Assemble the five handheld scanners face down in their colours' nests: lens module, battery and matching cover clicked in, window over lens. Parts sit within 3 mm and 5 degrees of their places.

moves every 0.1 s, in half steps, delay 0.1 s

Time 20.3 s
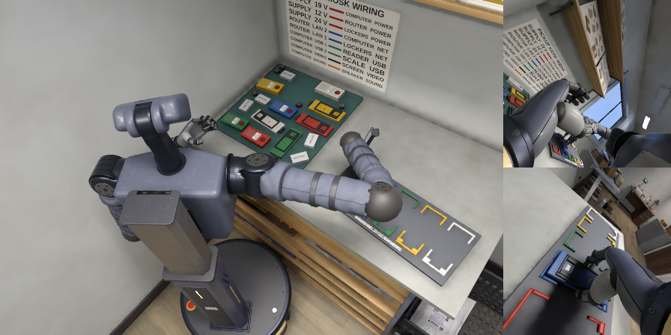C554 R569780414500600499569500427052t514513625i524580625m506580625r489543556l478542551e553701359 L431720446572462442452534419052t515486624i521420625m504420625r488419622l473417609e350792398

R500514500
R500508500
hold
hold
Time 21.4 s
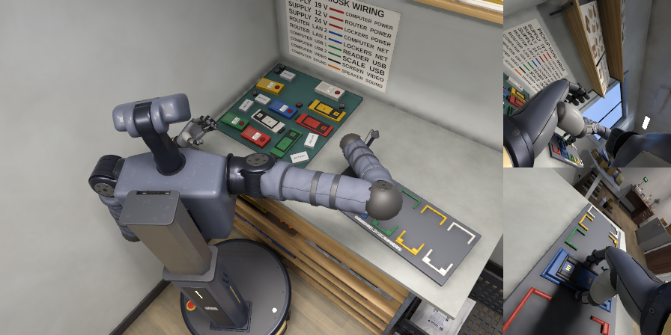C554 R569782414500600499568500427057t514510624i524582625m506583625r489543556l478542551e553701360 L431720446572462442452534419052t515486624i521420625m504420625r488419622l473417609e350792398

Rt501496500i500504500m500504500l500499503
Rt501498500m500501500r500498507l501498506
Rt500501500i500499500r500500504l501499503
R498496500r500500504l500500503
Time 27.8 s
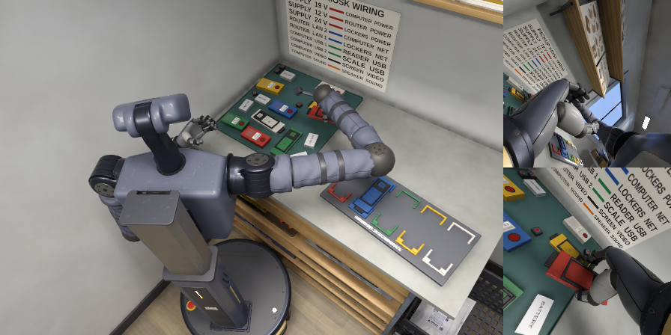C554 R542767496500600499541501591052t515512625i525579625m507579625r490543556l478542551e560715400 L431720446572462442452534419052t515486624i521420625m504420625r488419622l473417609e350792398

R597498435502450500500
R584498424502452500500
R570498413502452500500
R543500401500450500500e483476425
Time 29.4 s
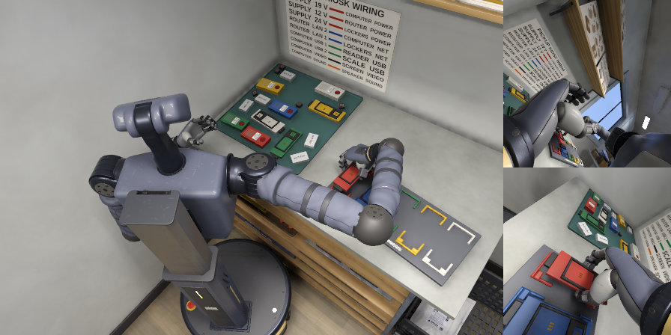C554 R552772431500600500431499573052t515512625i525579625m506579625r490543556l478542551e545703345 L431720446572462442452534419052t515486624i521420625m504420625r488419622l473417609e350792398

hold
R498516500
R498534500
R500536500500502498500
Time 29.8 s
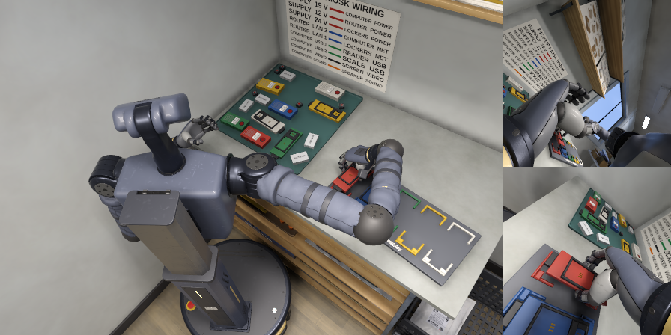C554 R552776431499600500431500573052t516512625i524579625m506579625r490543556l478542551e545703346 L431720446572462442452534419052t515486624i521420625m504420625r488419622l473417609e350792398

R500526500
R498518500500500500500
R498514500
R500514500
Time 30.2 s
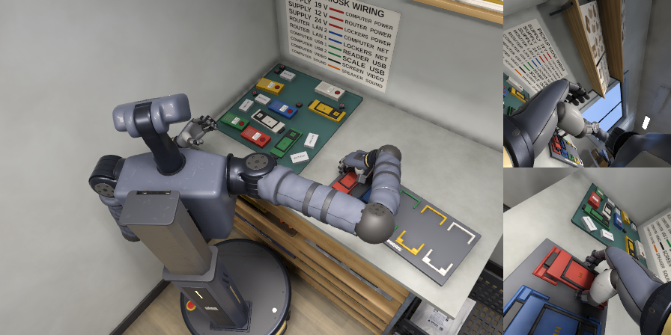C554 R552780431500600500432500573052t516512625i524579625m506579625r490543556l478542551e546704347 L431720446572462442452534419052t515486624i521420625m504420625r488419622l473417609e350792398

R500514500
hold
hold
R500502500
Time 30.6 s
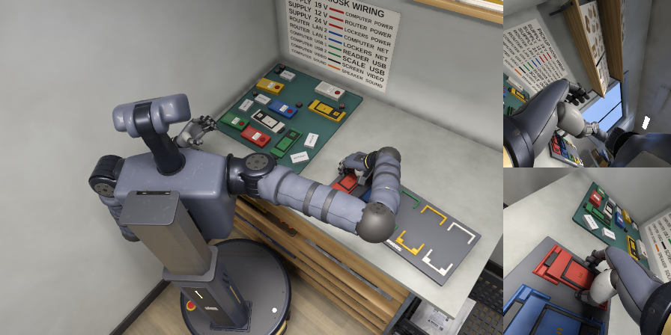C554 R552782431500600500432500573052t515512625i524579625m506579625r490543556l478542551e547704348 L431720446572462442452534419052t515486624i521420625m504420625r488419622l473417609e350792398

hold
Rt502528495i498486498m500487497
Rt501510499i499495499m500495499
R500500500t500499500i500501500m500501500
Rt500498500i501502500m500502500
Rt500497500i501503500m500503500
Rt500497500i500504500m500504500
R500498500t500494500i500507500m500507500r500498504l500499504
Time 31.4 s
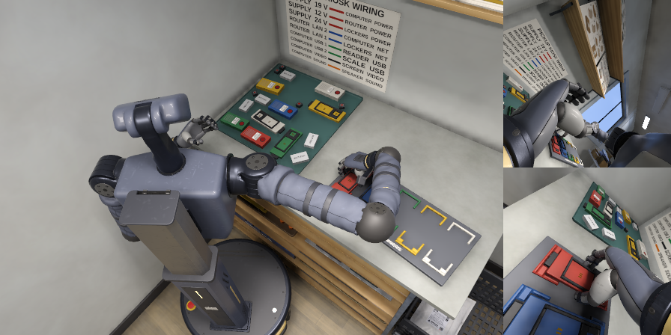C554 R552782431500600500432500573057t515509625i525581625m506581625r490543556l478542551e547704348 L431720446572462442452534419052t515486624i521420625m504420625r488419622l473417609e350792398

Rt500497500i499504500m500504500r500499504l500499503
Rt500499500r500498507l501498506
Rt500502500r500500504l500500503
Rr500500504l500500503
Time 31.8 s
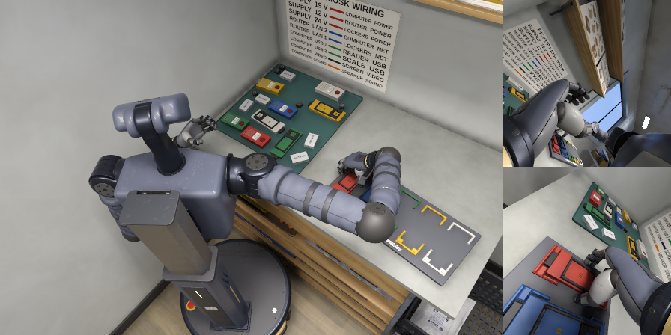C554 R552782431500600500432500573066t515505625i524587625m506587625r490542560l478540554e547704347 L431720446572462442452534419052t515486624i521420625m504420625r488419622l473417609e350792398

R500496500r500500502l500500502
R500478500r500500502
R498456500t500499500i500502500m500502500
R491436507r500499501l501500501
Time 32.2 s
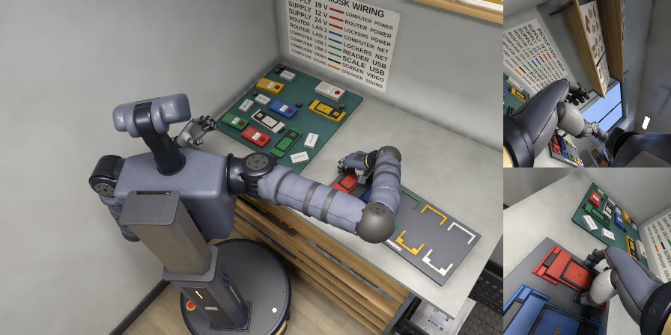C554 R552780431500600500432500573065t515506625i524587625m506587625r490541564l478540558e546704347 L431720446572462442452534419052t515486624i521420625m504420625r488419622l473417609e350792398

R482430515500498500500r500499501
R465452531
R446478549500496500500r500500501l500499501
R427492566500494500500
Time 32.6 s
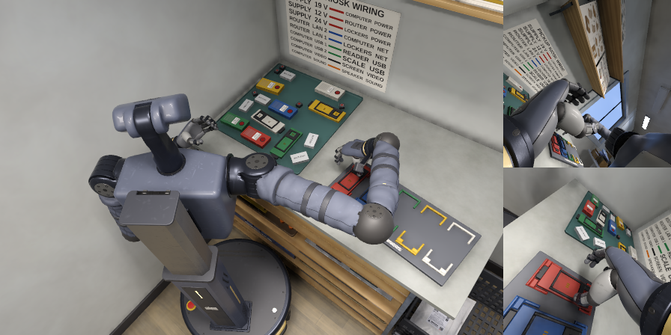C554 R548768434500600500431500573067t515506625i524588625m506588625r490540565l479540559e545701346 L431720446572462442452534419052t515486624i521420625m504420625r488419622l473417609e350792398

R418498577500494500500
R411500582500494500500
R409500582500494500500
R409500582500494502500
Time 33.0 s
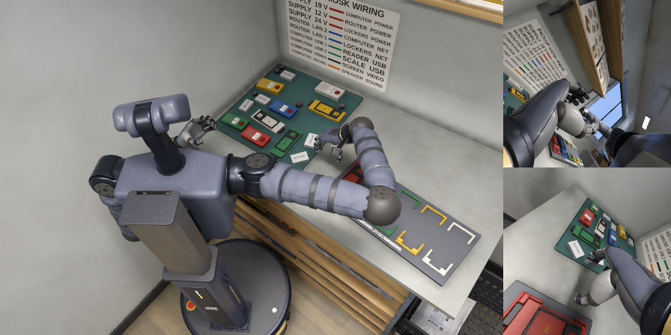C554 R531767450501600500428501569068t515506625i524588625m506588625r490540566l479539560e553702359 L431720446572462442452534419052t515486624i521420625m504420625r488419622l473417609e350792398

R409500582502494502500
R409504582502494500500
R412510578502494500500
R423526569502494500500
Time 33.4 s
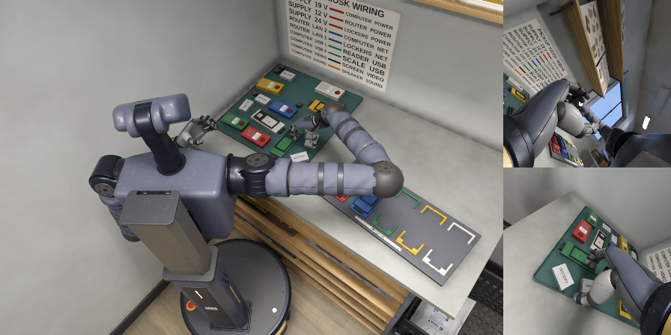C554 R509767471500600499424500565068t515506625i524588625m506588625r490540566l479539560e560711388 L431720446572462442452534419052t515486624i521420625m504420625r488419622l473417609e350792398

R437542557500496500500
R458544538500496500500
R477536521
R491520509
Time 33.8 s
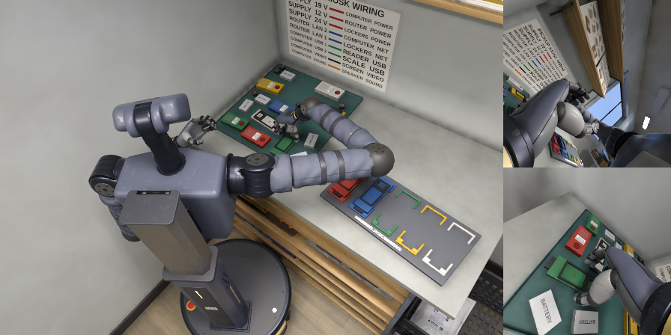C554 R497775481500600499422500563068t515506625i524588625m506588625r490540566l479539560e559716402 L431720446572462442452534419052t515486624i521420625m504420625r488419622l473417609e350792398

hold
hold
hold
hold
R500510500
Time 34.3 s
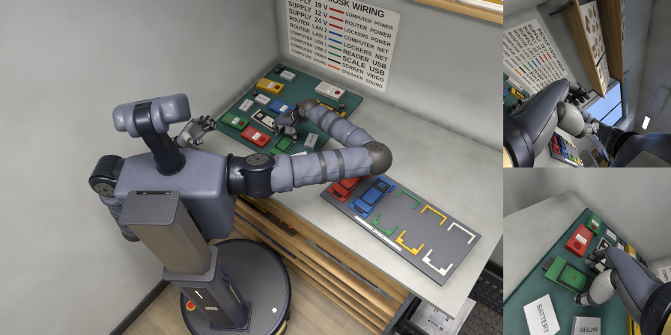C554 R496777482500600500422500563068t515506625i524588625m506588625r490540566l479539560e559718404 L431720446572462442452534419052t515486624i521420625m504420625r488419622l473417609e350792398

R500522500
R500528500
R500528500e499500506
R500524500
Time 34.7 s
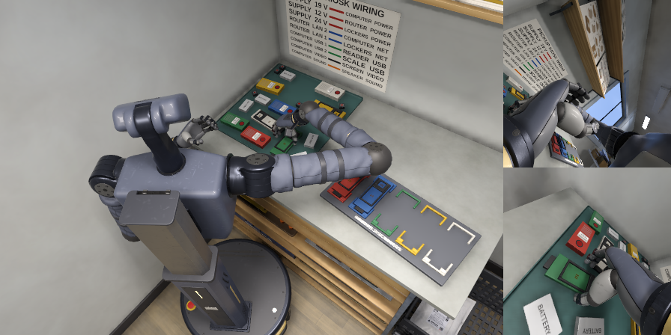C554 R496781482500600500422500563068t515506625i524588625m506588625r490540566l479539560e559719404 L431720446572462442452534419052t515486624i521420625m504420625r488419622l473417609e350792398

R500518500
hold
R500502500
R500500500t500503500i500495500m500496500
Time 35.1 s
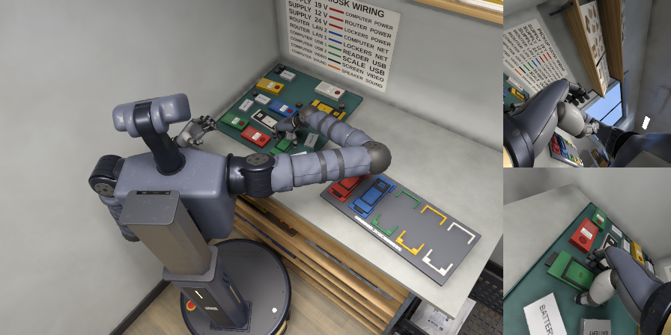C554 R496785482500600500422500563068t515506625i524588625m506588625r490540566l479539560e559719405 L431720446572462442452534419052t515486624i521420625m504420625r488419622l473417609e350792398

Rt500511500i500488500m500488500
Ri500488500m500488500
Rt500510500i500490500m500489500
Rt500505500i500498500m500499500
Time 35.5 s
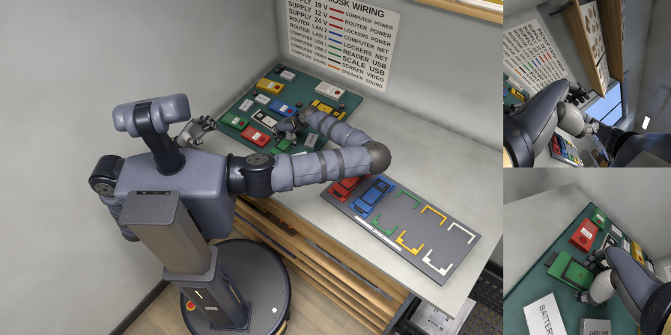C554 R496785482500600500422500563054t515511625i524581625m506581626r490540566l479539560e559719405 L431720446572462442452534419052t515486624i521420625m504420625r488419622l473417609e350792398

Rt501519497i499493499m500493498r500500497l500501498
Rt502533493i498487498m500487496l501500497
Rt502535491i498484497m500485495l501501497
Rt502536491i498480497m500481495r500500497l501501497
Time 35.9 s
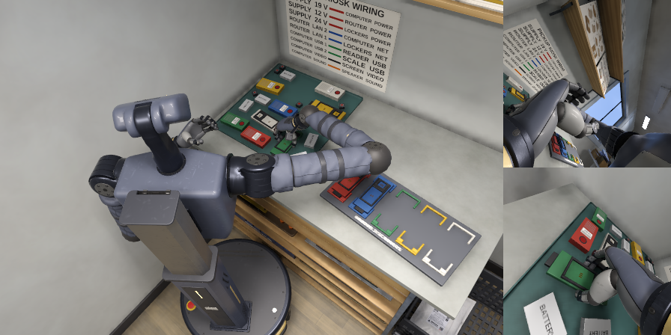C554 R496785482500600500422500563052t515513625i524580625m506580626r490540564l479539557e559719405 L431720446572462442452534419052t515486624i521420625m504420625r488419622l473417609e350792398

hold
Rr500500497l500500498
Rr500500497l500500498
hold
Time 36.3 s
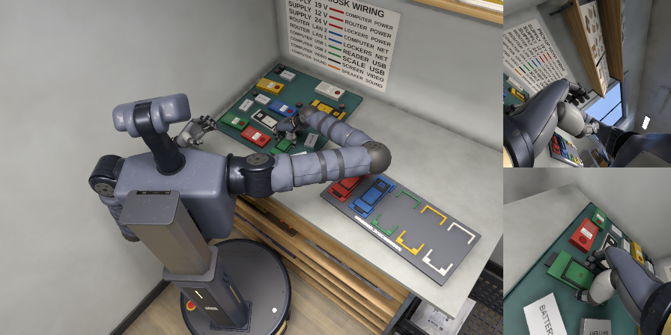C554 R496785482500600500422500563052t515513625i523580626m507580625r490540561l479540555e559719405 L431720446572462442452534419052t515486624i521420625m504420625r488419622l473417609e350792398

R500496500t503536491m499482495r500501497l500501498
R500478500
R502456498
R510434489i499481496r499501498l500501498
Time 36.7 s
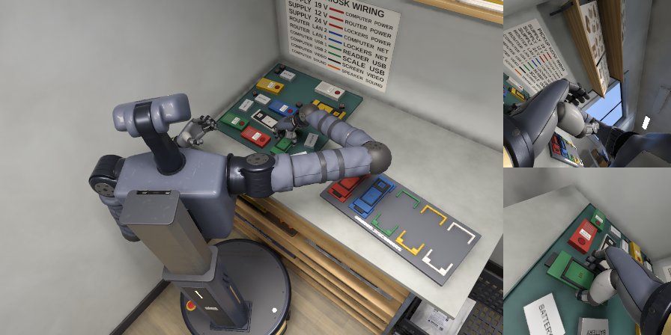C554 R496781482500600500422500563052t515513625i523580626m506580625r491541557l479541552e559718404 L431720446572462442452534419052t515486624i521420625m504420625r488419622l473417609e350792398

R522422477
R542434460500502500500
R559456442500504500500
R576480424500504500500
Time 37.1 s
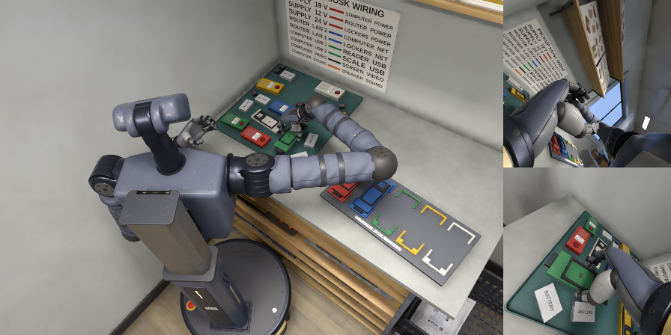C554 R503768476500600500423500563052t515513625i524579625m506580625r490542556l478542551e560713395 L431720446572462442452534419052t515486624i521420625m504420625r488419622l473417609e350792398

R587494416500504500500
R590498412e476470387
R590500412498504500500
R590500414
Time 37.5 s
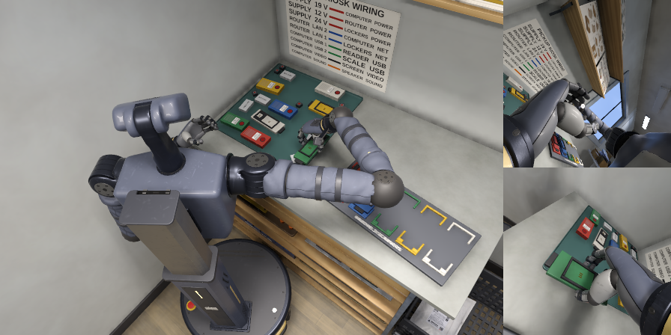C554 R524766455500600501425500566052t515513625i524579625m506580625r490542556l478542551e555704364 L431720446572462442452534419052t515486624i521420625m504420625r488419622l473417609e350791398

R592500413498504500500
R592498415500504500500
R590500414498504500500
R590500412498504500500
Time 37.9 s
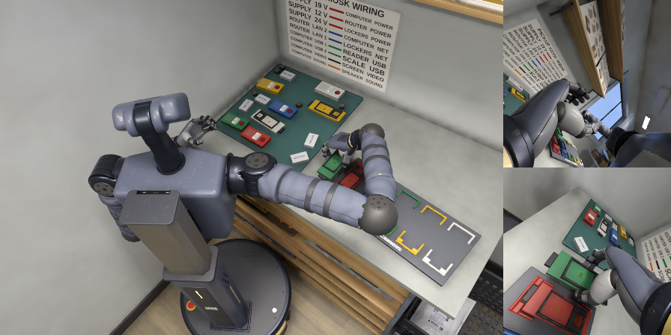C554 R544766436500600501427500568052t515513625i524579625m506580625r490542556l478542551e546701347 L431720446572462442452534419052t515486624i521420625m504420625r488419622l473417609e350791398

R592500413498504500500
R592500415498504500500
R592500415
R590502414498504500500
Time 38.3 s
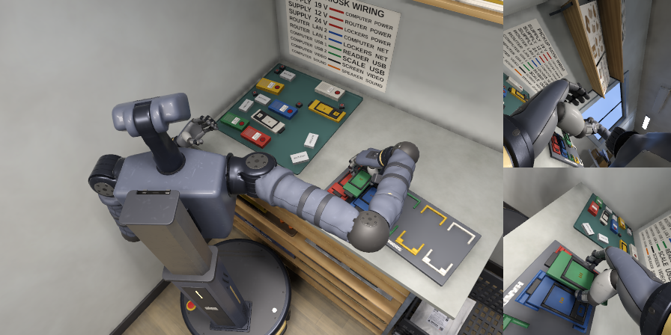C554 R564766417500600501429499570052t515513625i524579625m506580625r490542556l478542551e540701339 L431720446572462442452534419052t515486624i521420625m504420625r488419622l473417609e350791398

R587506416498504498500
R578514427498504498500
R565522441
R544522460
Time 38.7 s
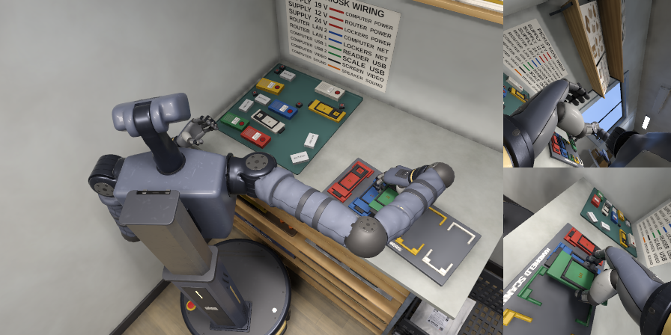C554 R579769402500600501431499572052t515513625i524579625m506580625r490542556l478542551e540703338 L431720446572462442452534419052t515486624i521420625m504420625r488419622l473417609e350791398

R526518478498500500500
R512510490
hold
hold
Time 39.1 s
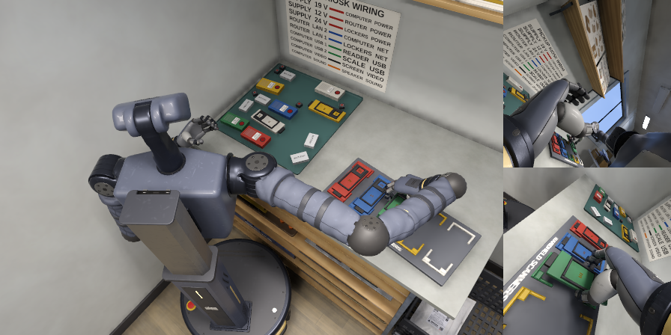C554 R584772397500600500431500572052t515513625i524579625m506580625r490542556l478542551e541705340 L431720446572462442452534419052t515486624i521420625m504420625r488419622l473417609e350791398

hold
R500516500
R500534500500502498500
R500534500
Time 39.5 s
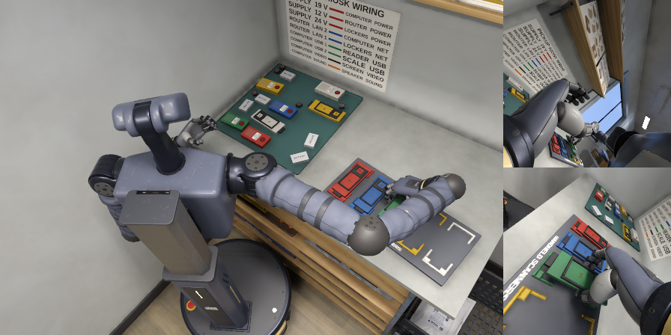C554 R584775397500600500431500573052t515513625i524579625m506580625r490542556l478542551e541706340 L431720446572462442452534419052t515486624i521420625m504420625r488419622l473417609e350791398

R500526502500500500500
R500518500
R498514500
R498514500
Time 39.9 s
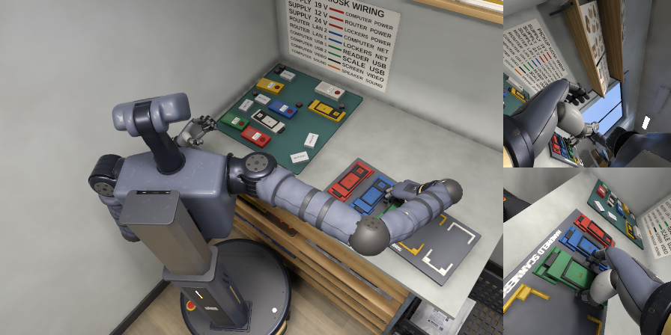C554 R584780397500600500431500573052t515513625i524579625m506580625r490542556l478542551e542708341 L431720446572462442452534419052t515486624i521420625m504420625r488419622l473417609e350791398

R500514500
R500508500
hold
hold
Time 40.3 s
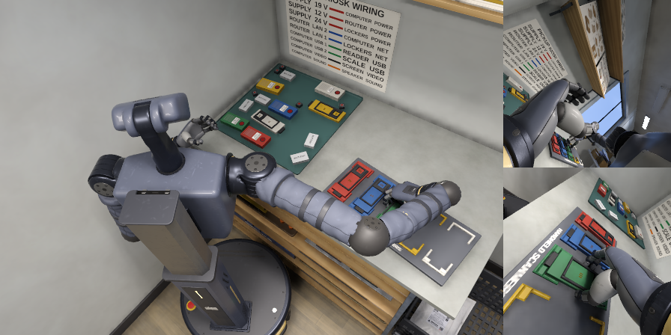C554 R584782397500600500432500573052t515512625i524579625m506579625r490542556l478542551e543709341 L431720446572462442452534419052t515486624i521420625m504420625r488419622l473417609e350791398

R500502500t502528495i499486498m500487497r500501500
R500500500t500510499i500495499m500495499
R500498500t500499500i500501500m500501500r500499500
Rt500498500i500502500m500502500r500499500
Rt500497500i500503500m500503500
Rt500497500i500504500m500504500
Rt500494499i500507500m500507500r500499502l500498504
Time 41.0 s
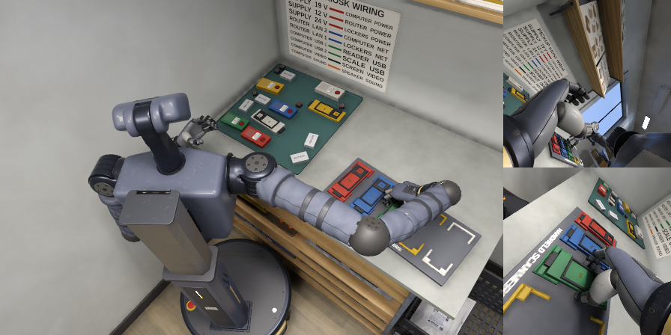C554 R584782397500600500431500573058t515509625i524582625m506582625r490541556l478542551e542709341 L431720446572462442452534419052t515486624i521420625m504420625r488419622l473417609e350791398

Rt500497500i500504500m500504500r500499506l500499503
Rt500499500r500499505l501498506
Rl501499504
R500496500r500500505l500500503
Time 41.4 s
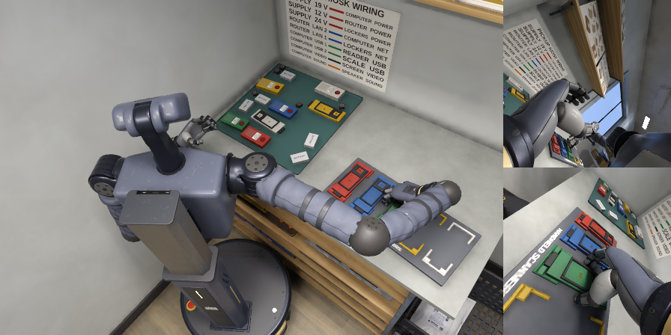C554 R584782397500600500431500573066t515506624i524587625m506587625r490540561l479540555e542709341 L431720446572462442452534419052t515486624i521420625m504420625r488419622l473417609e350791398

R500476500t500501500l500500502
R500454502l500500502
R499436510500504500500
R498432524500506500500r500500501
